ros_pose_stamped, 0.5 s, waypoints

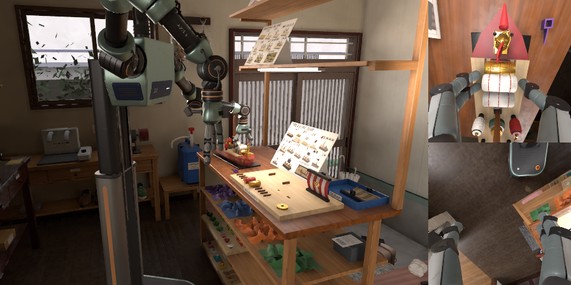R 411 -360 363, 0 0 -100, 0 100 0, 126, tips 0 -75 146, 12 74 147, -12 74 147. L 393 657 118, 0 0 -100, -80 -60 0, 66, tips 0 42 145, 12 -41 147, -12 -41 147. Base. Camera 581 -1175 593, -19 95 -24, 98 20 -1
right_pose: {position: {x: 0.4112, y: -0.3605, z: 0.3626}, orientation: {x: 0.000, y: -1.000, z: 0.000, w: 0.001}}
right_gripper: {position: 0.1261}
right_thumb: {thumb_x: 0.0000, thumb_y: -0.0749, thumb_z: 0.1456}
right_index: {index_x: 0.0115, index_y: 0.0736, index_z: 0.1467}
right_middle: {middle_x: -0.0115, middle_y: 0.0737, middle_z: 0.1467}
left_pose: {position: {x: 0.3931, y: 0.6569, z: 0.1183}, orientation: {x: -0.895, y: 0.446, z: 0.000, w: 0.002}}
left_gripper: {position: 0.0656}
left_thumb: {thumb_x: 0.0000, thumb_y: 0.0420, thumb_z: 0.1455}
left_index: {index_x: 0.0115, index_y: -0.0408, index_z: 0.1468}
left_middle: {middle_x: -0.0115, middle_y: -0.0407, middle_z: 0.1465}
base: {forward: 0.0000, left: 0.0000, turn_left: 0.000}

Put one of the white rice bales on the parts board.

right_pose: {position: {x: 0.4109, y: -0.3603, z: 0.3628}, orientation: {x: 0.000, y: -1.000, z: 0.000, w: 0.002}}
left_pose: {position: {x: 0.3928, y: 0.6569, z: 0.1187}, orientation: {x: -0.895, y: 0.446, z: 0.000, w: 0.002}}
left_gripper: {position: 0.0538}
left_thumb: {thumb_x: 0.0000, thumb_y: 0.0351, thumb_z: 0.1455}
left_index: {index_x: 0.0115, index_y: -0.0341, index_z: 0.1468}
left_middle: {middle_x: -0.0115, middle_y: -0.0340, middle_z: 0.1466}
base: {forward: -0.0001, left: 0.0000, turn_left: 0.000}
